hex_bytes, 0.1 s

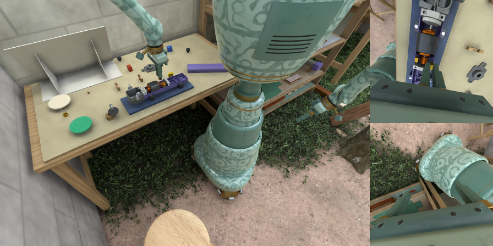R 632 764 663, -45 89 10, -76 -32 -56, 110. L -130 538 751, 0 100 1, -54 -1 84, 7. Base. Camera 1408, -1 77 64, 100 1 0

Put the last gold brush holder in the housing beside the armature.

8008008008008008000008007FC813800800800FF0800800800
